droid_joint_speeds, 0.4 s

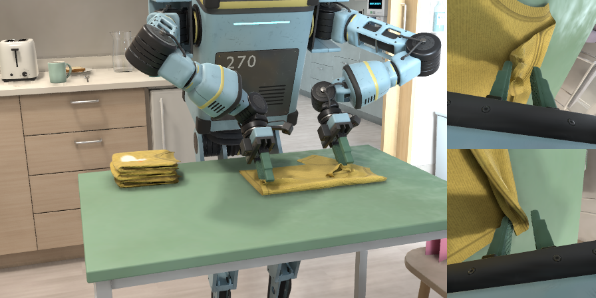R joints 107 23 -126 118 -156 77 29, 471 -106 33, 68 -2 -74, 74 1 68, 28. L joints 95 35 -117 130 14 -86 22, 416 139 38, 67 1 -74, 74 0 67, 28. Torso joints 455. Base. Camera 1698 -567 469, -93 26 -26, 28 96 -2

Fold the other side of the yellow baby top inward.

[0.02, 0.00, -0.02, 0.15, 0.03, 0.09, 0.08, 0.74, 0.01, 0.02, 0.04, 0.10, 0.15, -0.05, -0.02, 0.74, -0.001, 0.000, 0.000, 0.000]
